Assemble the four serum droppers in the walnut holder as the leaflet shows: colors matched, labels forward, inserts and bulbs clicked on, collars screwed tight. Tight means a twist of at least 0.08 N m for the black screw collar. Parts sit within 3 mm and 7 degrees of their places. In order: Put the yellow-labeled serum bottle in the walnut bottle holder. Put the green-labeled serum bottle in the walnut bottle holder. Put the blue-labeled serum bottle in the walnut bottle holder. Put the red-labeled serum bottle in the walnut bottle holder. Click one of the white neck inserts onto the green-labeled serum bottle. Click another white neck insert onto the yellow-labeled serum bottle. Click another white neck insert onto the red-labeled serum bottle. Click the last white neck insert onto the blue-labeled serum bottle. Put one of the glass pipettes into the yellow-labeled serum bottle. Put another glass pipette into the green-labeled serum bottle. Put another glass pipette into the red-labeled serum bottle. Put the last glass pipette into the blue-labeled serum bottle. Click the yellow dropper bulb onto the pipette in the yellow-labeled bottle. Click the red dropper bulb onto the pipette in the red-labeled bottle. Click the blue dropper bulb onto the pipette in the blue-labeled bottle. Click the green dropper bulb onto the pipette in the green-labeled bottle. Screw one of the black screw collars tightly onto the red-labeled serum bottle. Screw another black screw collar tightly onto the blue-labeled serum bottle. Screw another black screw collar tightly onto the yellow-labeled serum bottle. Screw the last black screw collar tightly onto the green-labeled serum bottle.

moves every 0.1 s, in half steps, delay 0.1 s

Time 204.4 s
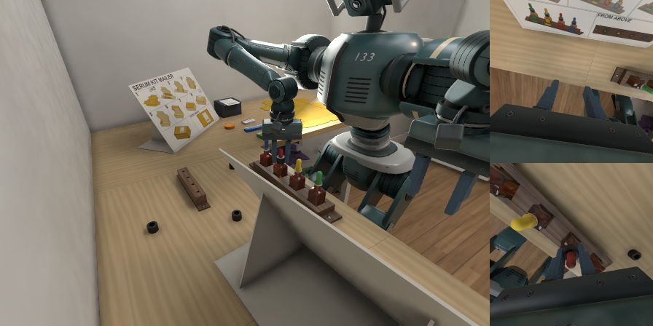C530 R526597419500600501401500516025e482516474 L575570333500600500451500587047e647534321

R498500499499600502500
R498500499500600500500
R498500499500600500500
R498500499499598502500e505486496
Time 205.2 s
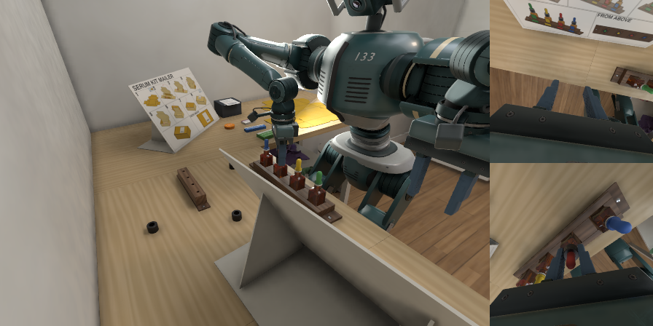C530 R526597419500600500507500600025e483513473 L575570333500600500451500587047e647534322

R497502498497600501500
R498502499497598501500
R499500497498592499500e506488499
R499500497498582499500
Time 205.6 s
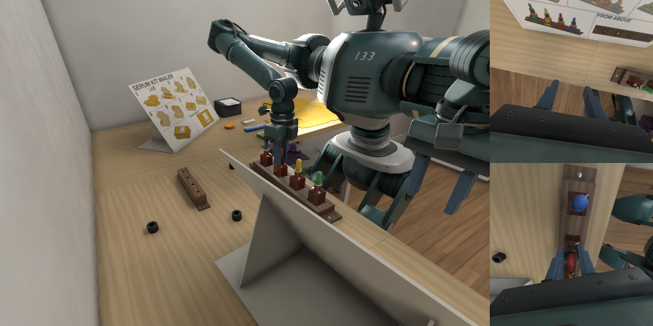C530 R526597419500600501572500570025e483511473 L575570333500600500451500587047e647534322

R498500499499550502500
R498500499499518502500
hold
hold
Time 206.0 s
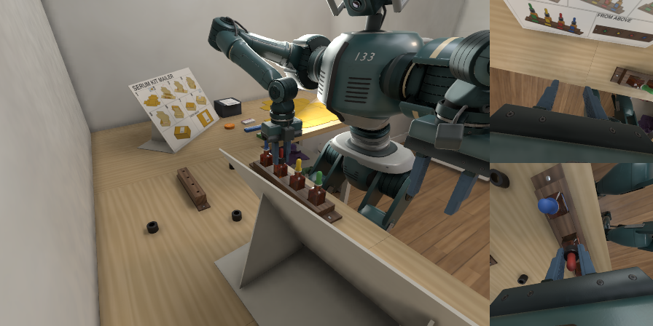C530 R526597419500600500592500538024e484510473 L575570333500600500451500587047e647534322

R498500499499502502513
hold
R500500500500502500500
hold
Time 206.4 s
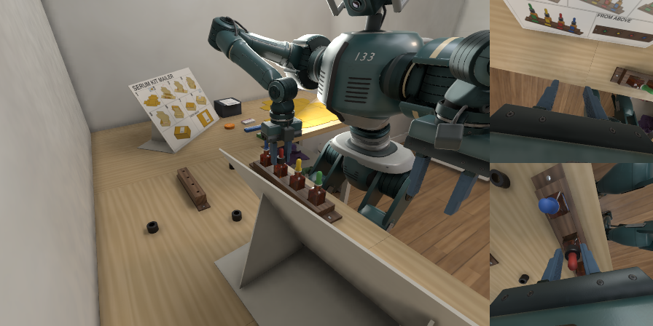C530 R525597419500600500593500537037e484510473 L575570332500600500451500587047e647534322

hold
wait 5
R502478501500500500506
R502452501
R500434500500498500500
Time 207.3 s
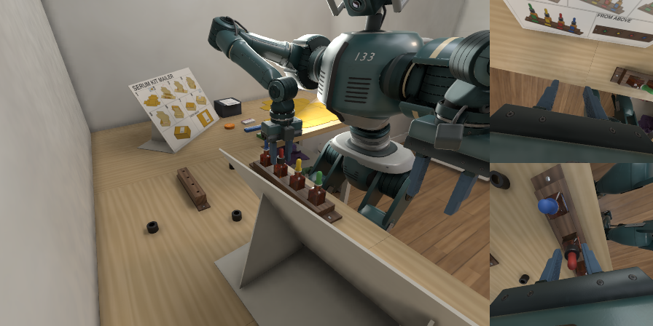C530 R526596419500600500593500537039e484509473 L575570332500600500451500587047e647534322

R498430499500494500500
R486438496500484500500
R473454495500476500500
R455478496500470500500
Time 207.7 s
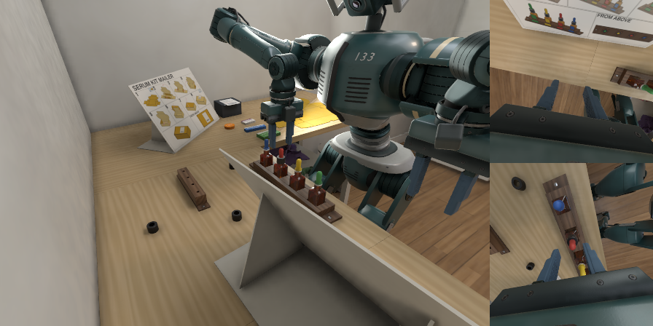C530 R524582419500600500591500542043e485503479 L575570333500600500451500587047e647534322

R444498499502466501500
R441512504502464501500
R444520508500462500500
R448528515500462500500e489522529
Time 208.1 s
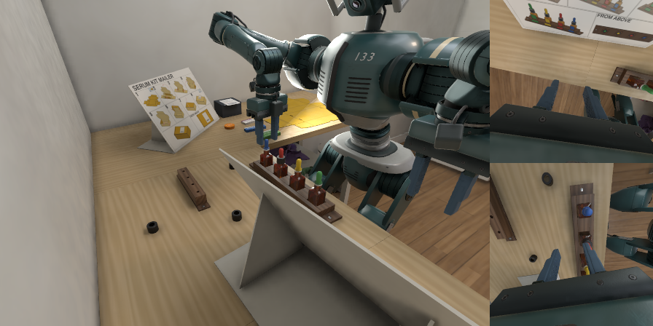C530 R514580418500600500578500563043e483506485 L575570332500600500451500587047e647534322

R452530520500464500500
R459530521499464502500
R463532526501462503500
R465532530502462501500
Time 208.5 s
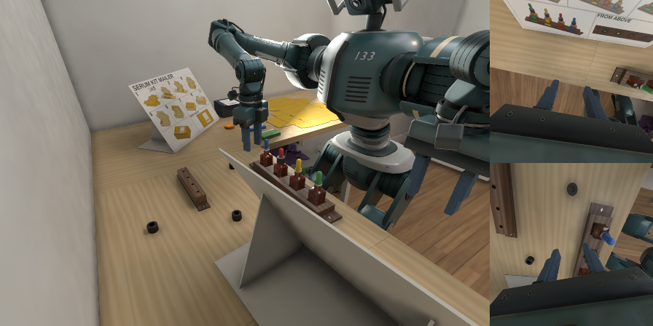C530 R504585421500600500560500580043e481512492 L575570333500600500451500587047e647533322

R467532531500464500500
R469534535500464500500
R471534539502462501500
R473536540502462501500
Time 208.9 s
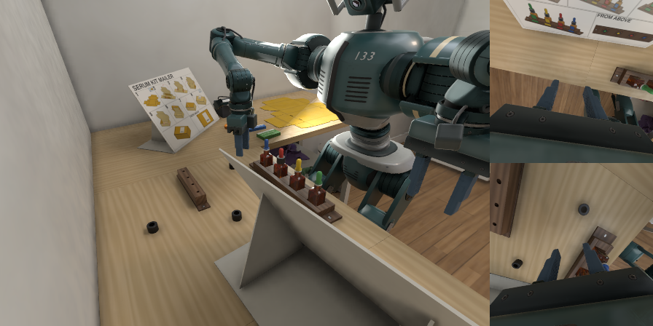C530 R496593429500600500532500595043e480517500 L575570333500600500451500587047e647534322

R474534543500464500500
R473536547500464500500
R472536546500466500500
R475532536502472501500e507510530
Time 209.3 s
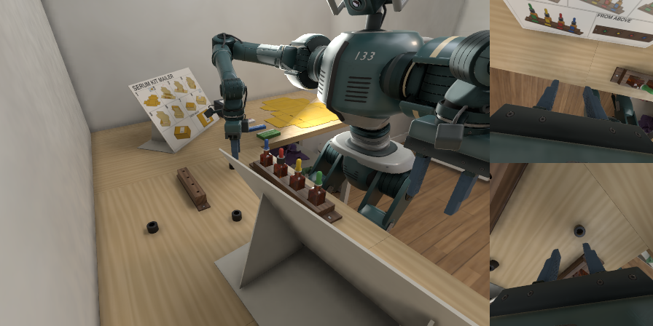C530 R490601438500600500504500600043e481523509 L575570333500600500451500587047e647534322

R480522525502480501500
R488510512
R497504505500498500500
hold
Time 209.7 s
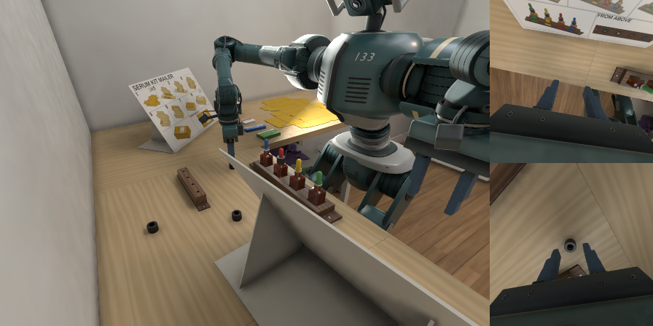C530 R486606444500600500489500599043e482525514 L575570332500600500451500587047e647534322

hold
hold
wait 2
R502512497
R504526493
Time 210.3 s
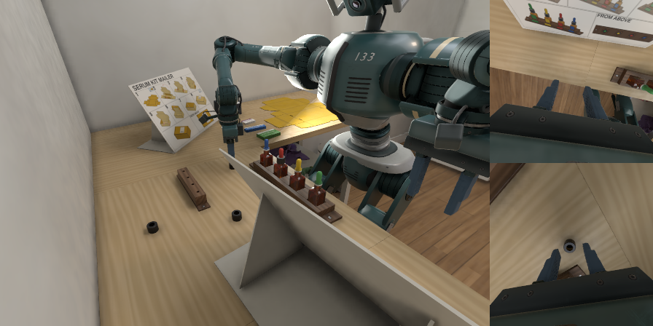C530 R486606444500600500489500599043e482525515 L575570333500600500451500587047e647534322

R503532495
R502532497
R501526498
R500518500
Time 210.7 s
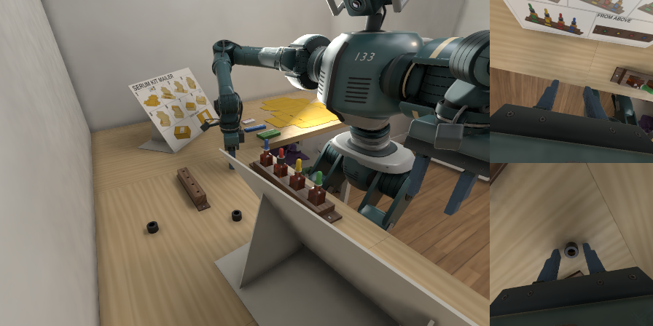C530 R487613443500600500489500599043e481528512 L575570333500600500451500587047e647534322

hold
R500502500
R500500500500500500471
hold
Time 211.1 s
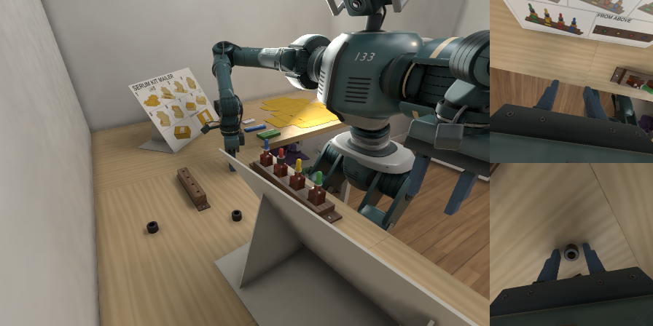C530 R487614443500600500489500599043e480529512 L575570333500600500451500587047e647534322

hold
hold
hold
hold
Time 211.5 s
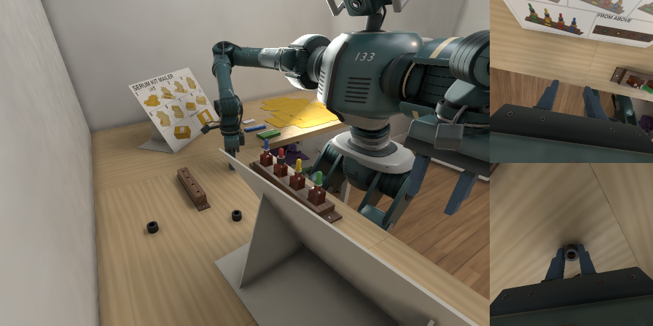C530 R487614443500600500489500599024e480529512 L575570333500600500451500587047e647534322

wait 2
R500480500
R506456499500498500500
R520430494500494500500
R536416492500490500500e508456502
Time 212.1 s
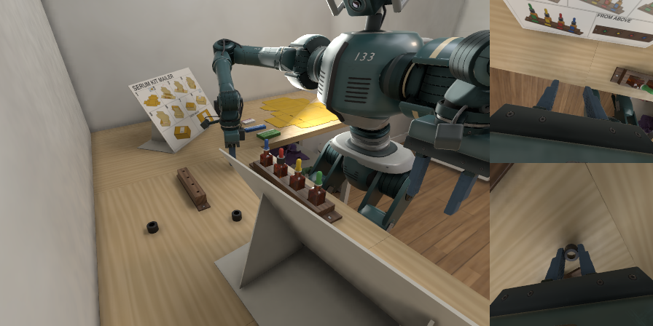C530 R488608443500600500488500599024e481527513 L575570333500600500451500587047e647534322

R550414488500486500500
R559418487501486498500
R568422485501486498500
R573430484500486500500
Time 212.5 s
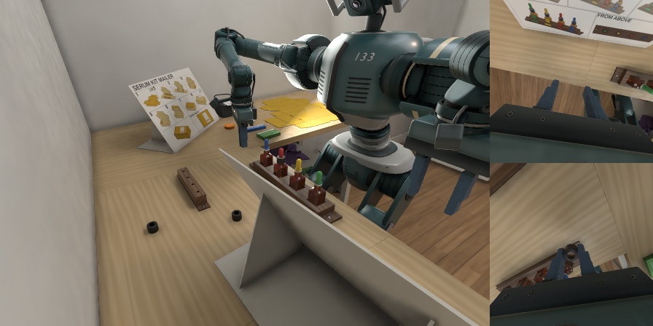C530 R499589440500600500478500598024e483518512 L575570333500600500451500587047e647534322

R571448485500488500500
R562470487499492497500e502470466
R547496489499494497500
R533512492
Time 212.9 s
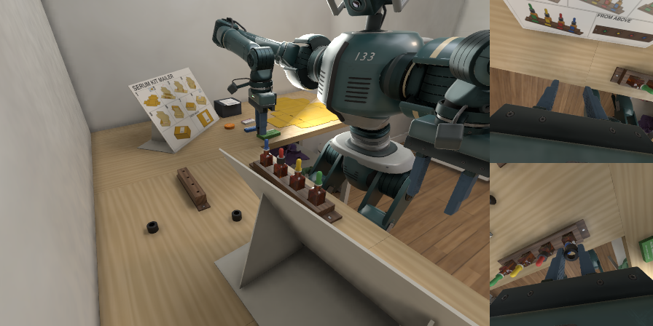C530 R513580437500600500471500596024e483510506 L575570333500600500451500587047e647534321

R517512496500498500500
hold
hold
hold
hold
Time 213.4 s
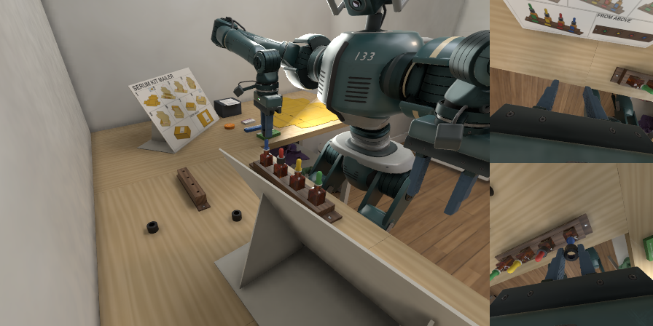C530 R516582437500600500469500595024e483510502 L575570333500600500451500587047e647534322

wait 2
R499510497500486500500
R499520497500474500500
R498528499500468500500
R500532500500468500500
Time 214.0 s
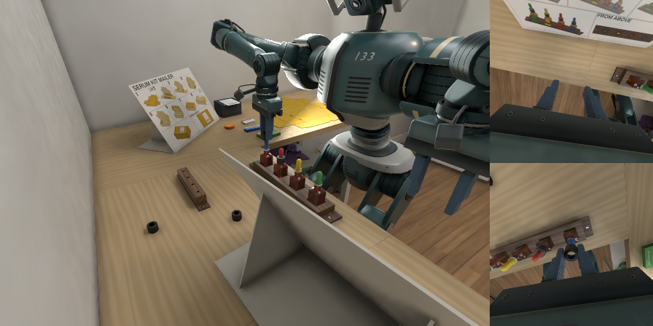C530 R516585436500600500458500591024e482511501 L575570332500600500451500587047e647534322

R500534500500468500500
R500534500500468500500
R500530500500470500500
R500526500499470502500e498508492
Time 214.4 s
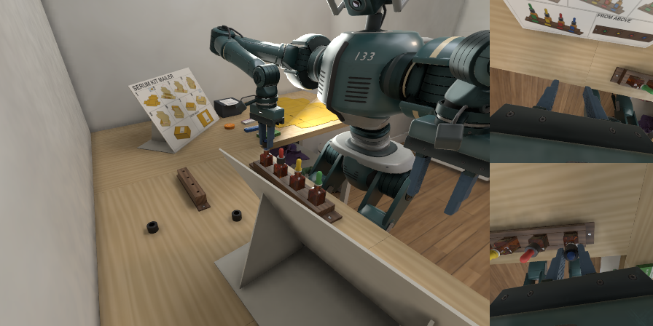C530 R516592436500600500437500577024e480516500 L575570333500600500451500587047e647534322

R500518500499468502500
R500512500500470500500
R499506502503482499500
R499504502
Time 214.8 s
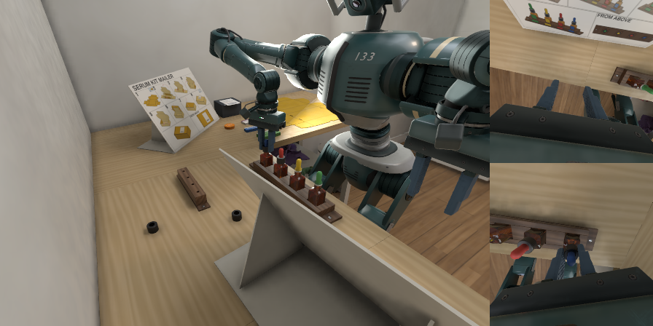C530 R516595436500600499421500562024e480518499 L575570333500600500451500587047e647534322

R499504502500500500500
hold
hold
R499504502500538500500
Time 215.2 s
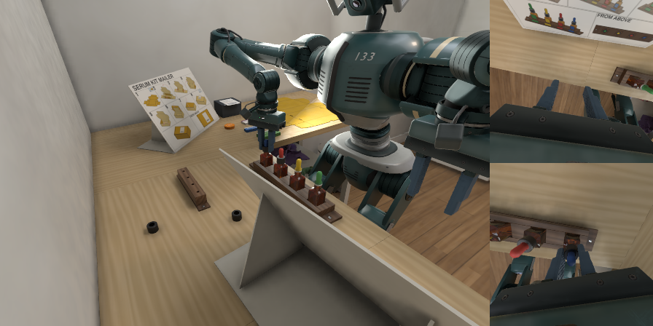C530 R516595436500600499421500561024e480518499 L575570333500600500451500587047e647534322

R499504502500576500500
R500504500500596500500e500496496
R500504500500606500500
R500504500500610500500
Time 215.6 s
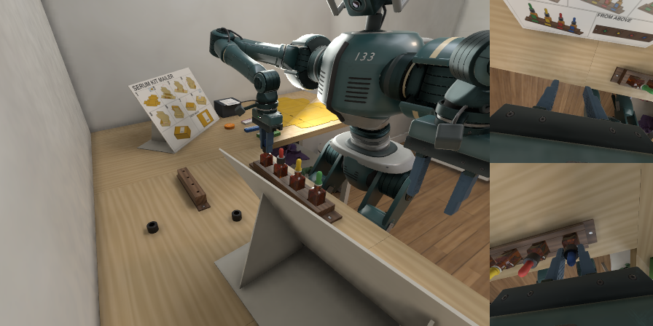C530 R516595436500600500464500593024e480518499 L575570333500600500451500587047e647534322

R499504502498610499500e501500498
R499504502498612499500
R500504500498612499500
R500504500498610499500e502498497
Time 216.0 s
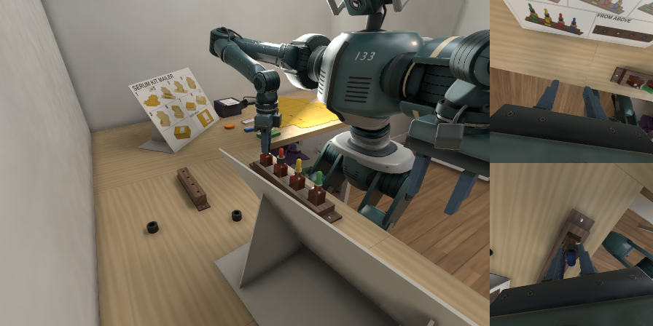C530 R516595436500600500534500594024e480517498 L575570333500600500451500587047e647534322

R500504500498612499500
R500504500498612499500
R500504500498612499500e502498497
R500504500500610500500
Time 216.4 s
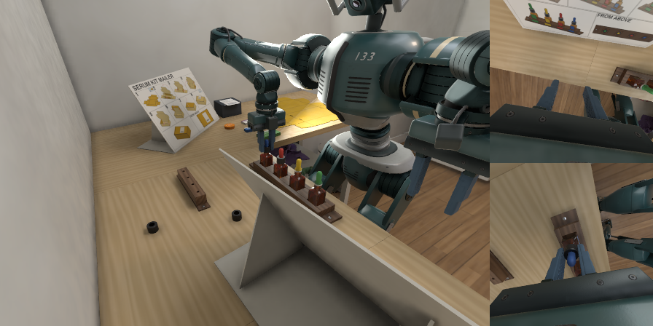C530 R516595436500600500595500531024e480517498 L575570333500600500451500587047e647534322

R500504500500610500500
R500504500500612500500
R500504500498612499500e502500497
R500504500498612499500
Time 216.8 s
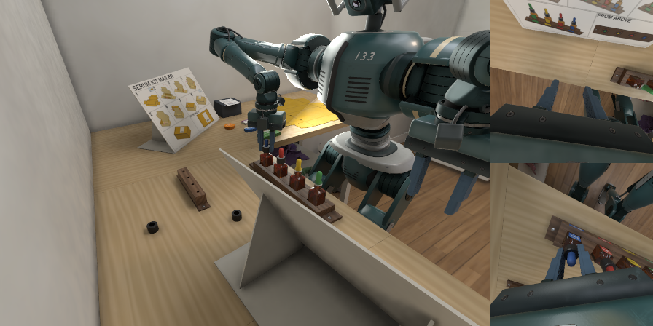C530 R516595436500600500588500452024e480517498 L575570333500600500451500587047e647534322

R500504500500612500500
R500504500500610500500e500496496
R500504500500610500500
R500504500500612500500
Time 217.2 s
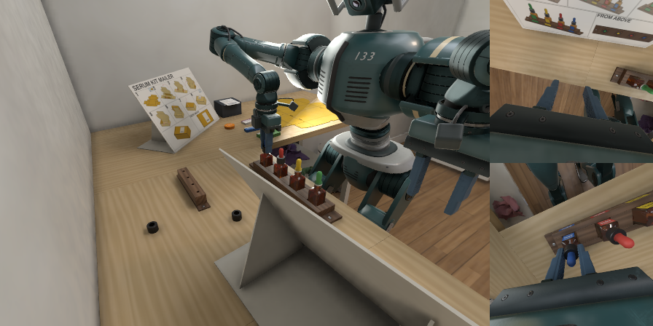C530 R516595436500600500525500403024e480516498 L575570333500600500451500587047e647534322

R500504500498610499500e502498501
R500504500498602499500
R500504500500588500510
R500504500500554500500
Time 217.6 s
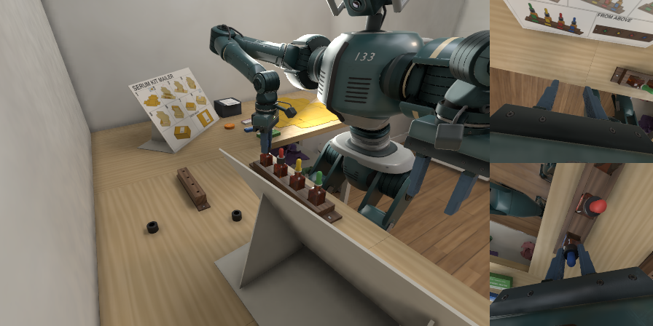C530 R516596436500600500451500413024e480515498 L575570333500600500451500587047e647534322

hold
R500500500500504500500
R500500500500496500500
R500500500500466500500
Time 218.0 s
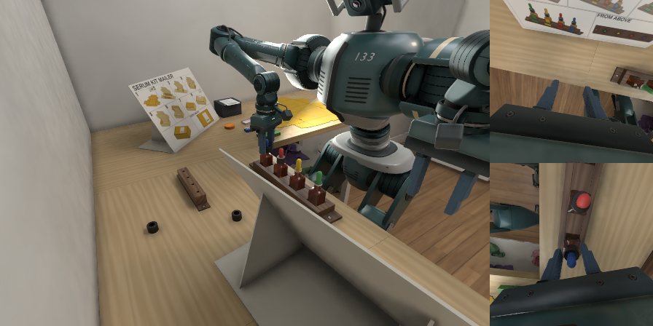C530 R516596436500600500438500421034e480516498 L575570333500600500451500587047e647534321

R500500500500434500500e500496500
R500500500500412500500
R500500500500400500500
R500500500500396500500
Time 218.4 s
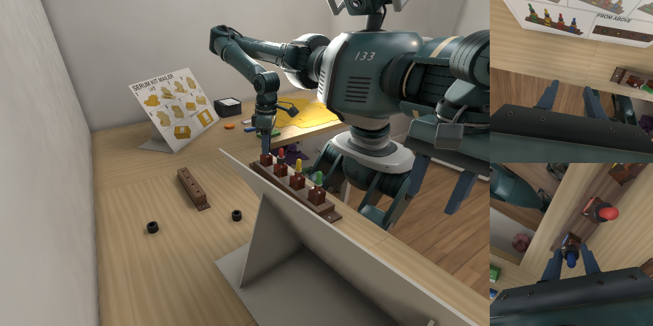C530 R516596436500600500485500401034e480515498 L575570333500600500451500587047e647534322

R498500499501396503500e500498496
R500500500501396503500
R500500500500396500500
R500500500501398498500e500500504
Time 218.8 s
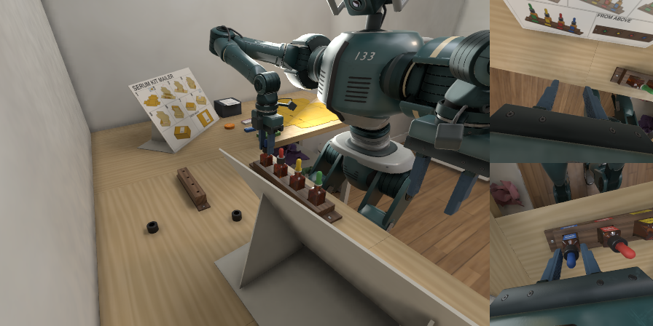C530 R516596436500600500559500420034e480516497 L575570332500600500451500587047e647534322

R499500502502398501500
R500500500502396501500
R500500500500396500500
R500500500500396500500e499500502
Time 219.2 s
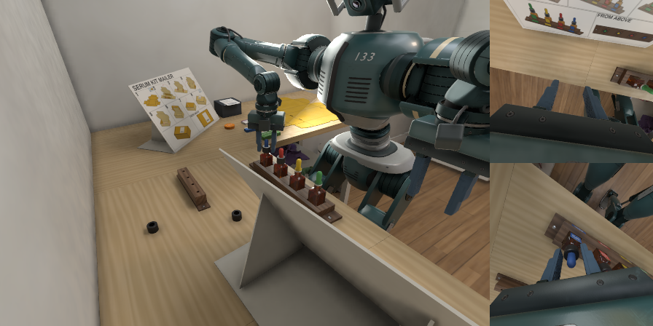C530 R516596436500600501599500484034e480517498 L575570332500600500451500587047e647534322

R500500500500396500500
R500500500500396500500
R500502500500398500500e501500503
R500500500502396501500
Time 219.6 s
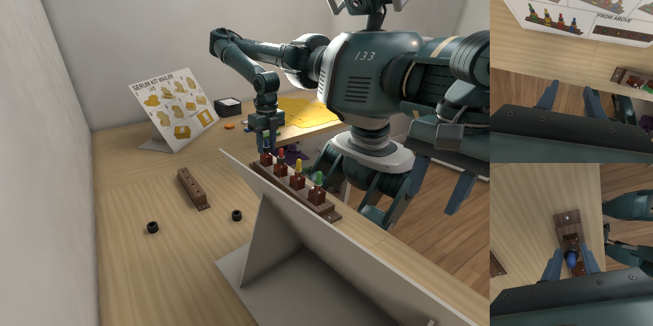C530 R516596436500600500582500558034e480518498 L575570333500600500451500587047e647533322

R500500500502396501500
R500500500500396500500e500500500
R500500500500396500500
R500500500500396500500
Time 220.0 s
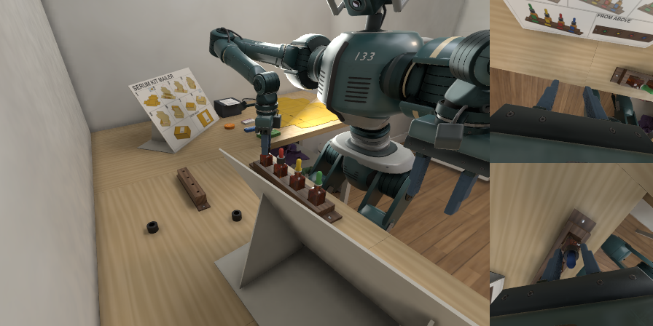C530 R516596436500600500517500598034e480517498 L575570333500600500451500587047e647534322

R500500500502396501500
R500500500502398501500e500498496
R500500500500396500500
R500500500500396500500
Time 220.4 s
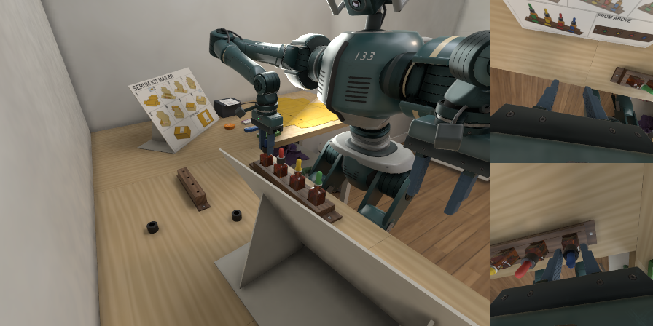C530 R516596436500600500443500582034e480518498 L575570333500600500451500587047e647534322

R500500500500396500500e501502498
R500500500502396501500
R500500500502398501500
R500500500500406500500e501498503
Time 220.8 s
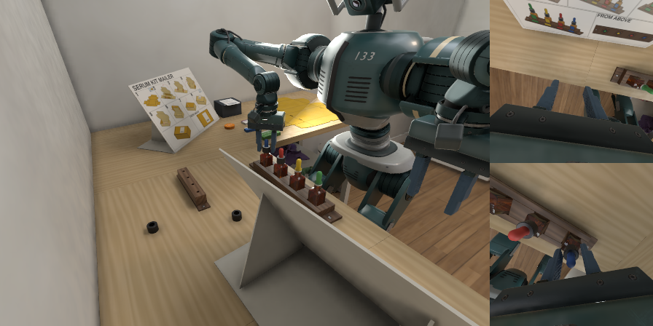C530 R516596436500600500402500519034e480518498 L575570332500600500451500587047e647534322

R500500500500420500500
R500500500500450500500
hold
hold
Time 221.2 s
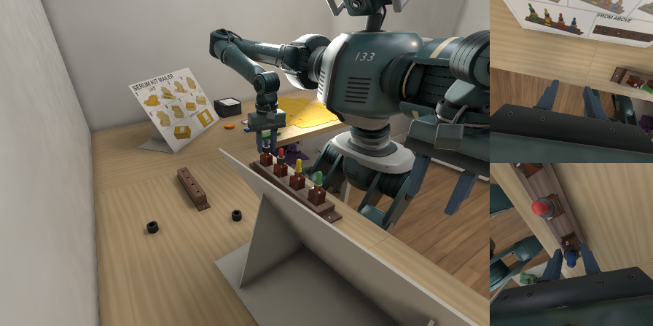C530 R516596436500600500404500471034e480518499 L575570332500600500451500587047e647534322

R500500500500500500480
hold
hold
hold
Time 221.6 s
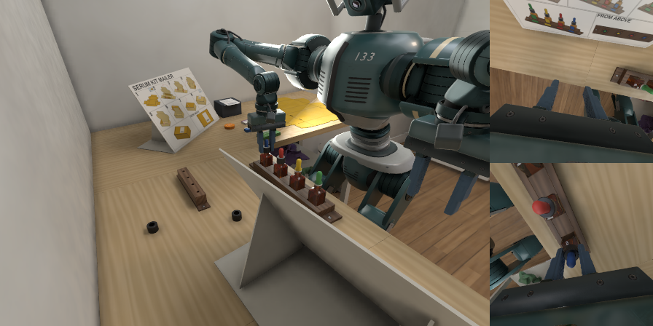C530 R516596436500600500404500470025e480518499 L575570333500600500451500587047e647534322

hold
hold
R500500500500536500500
R500500500500572500500
R500500500500590500500e500494500
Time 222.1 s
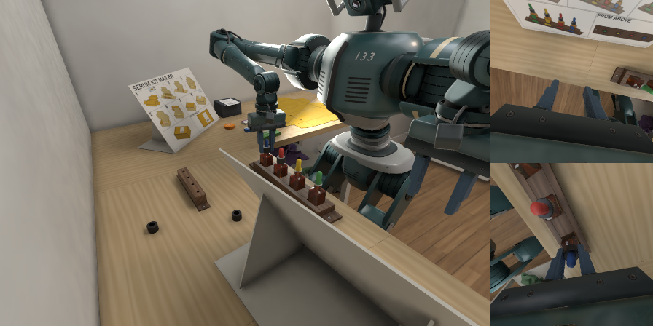C530 R516596436500600500402500481024e480519499 L575570333500600500451500587047e647534322

R500500500500598500500
R500500500500604500500
R500500500500604500500e499498497
R500500500498604499500
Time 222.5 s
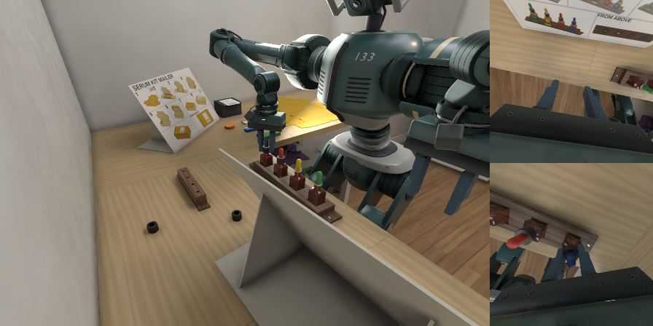C530 R516596436500600500414500550024e480518498 L575570332500600500451500587047e647534322

R500500500498604499500
R500500500500604500500e501496498
R500500500500604500500
R500500500500602500500
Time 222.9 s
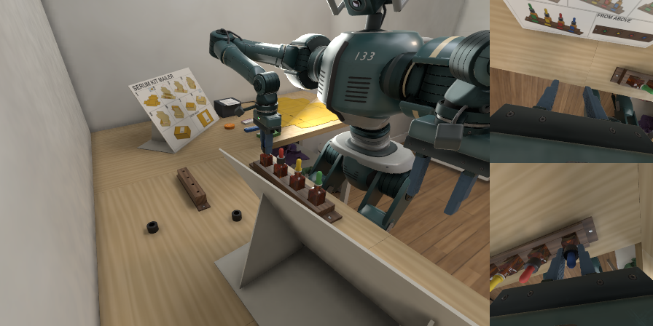C530 R516596436500600500474500596024e480518498 L575570333500600500451500587047e647534322

R499500502500604500500e500496500
R497500501500604500500
R498500499499604502500
R500502500499604502500e500496500
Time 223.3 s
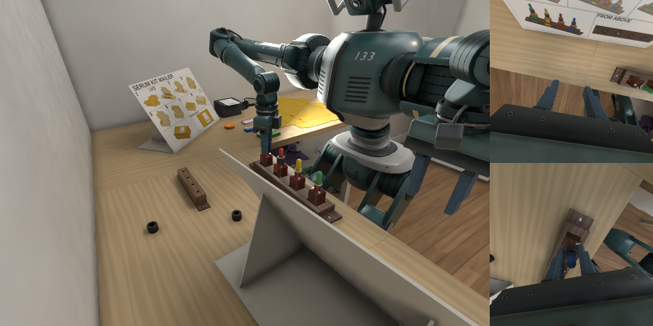C530 R516596436501600500549500587024e480518498 L575570332500600500451500587047e647534322

R500500500500604500500
R500500500500604500500
R499502502500604500500e500498500
R499502502500604500500
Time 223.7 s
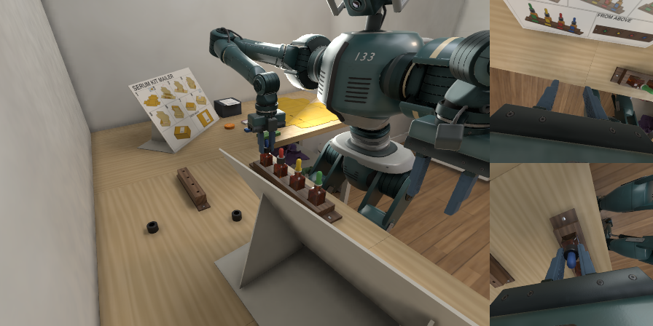C530 R516596436500600500596500528024e480518498 L575570332500600500451500587047e647534322

R500500500500604500500
R500500500500604500500e501496498
R500502500500604500500
R500502500500604500500
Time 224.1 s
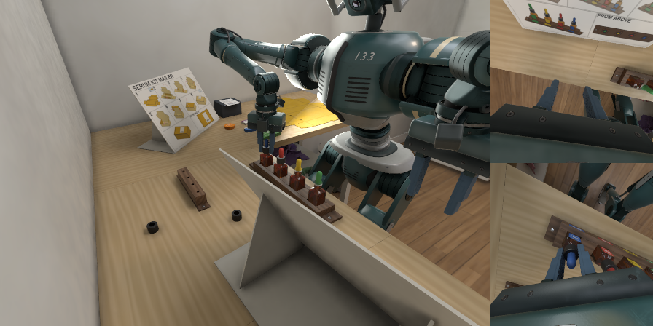C530 R516597436501600500588500452024e480517498 L575570333500600500451500587047e647534322

R500500500500602500500e500494500
R499500502500604500500
R500500500500604500500
R500500500500604500500
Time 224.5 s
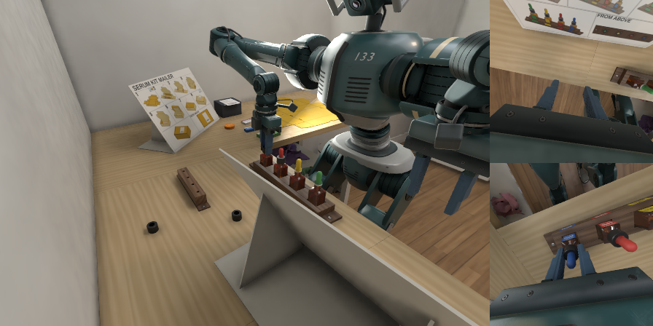C530 R516597436501600500529500404024e480517498 L575570332500600500451500587047e647534322

R500500500500602500500e500498496
R500500500500594500500
R500500500500582500510
R500500500500550500500
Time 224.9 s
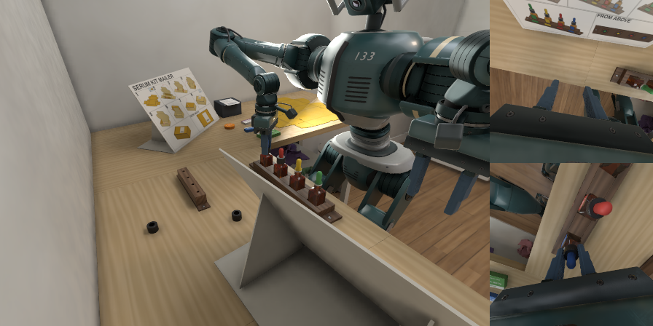C530 R516597436500600500464500407024e480517498 L575570333500600500451500587047e647534322

R500500500500518500500
hold
hold
hold
R500500500500464500500e502496497
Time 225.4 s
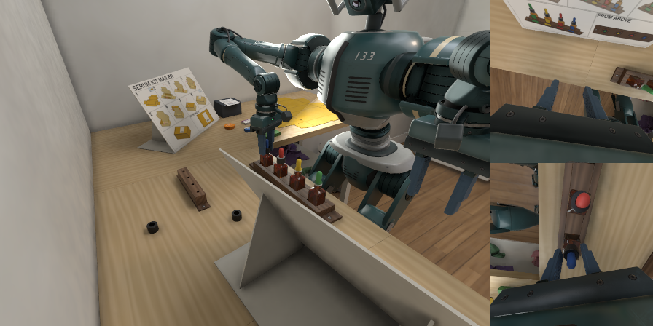C530 R516597436500600500437500422034e480517498 L575570333500600500451500587047e647534322

R500500500500428500500
R500500500500410500500
R499500502500402500500e502500501
R500500500502396501500
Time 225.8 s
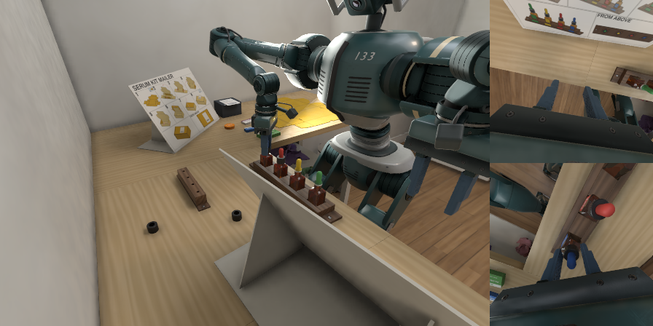C530 R516597436500600500476500403034e480517498 L575570333500600500451500587047e647534322

R500500500502396501500
R500500500500396500500e500500500
R500500500500396500500
R500500500500396500500
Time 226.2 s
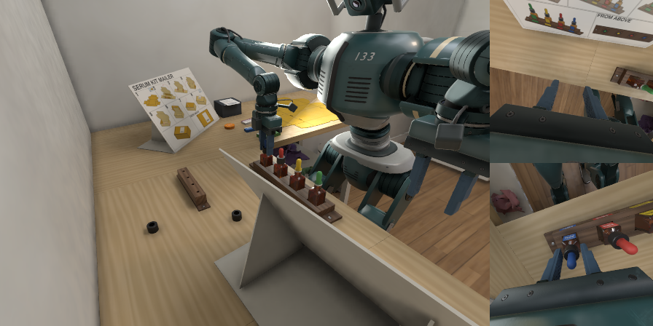C530 R516597436500600500551500414034e480517498 L575570332500600500451500587047e647534322

R500500500500396500500e501500503
R500500500500398500500
R500500500500396500500
R500500500500396500500e500500500
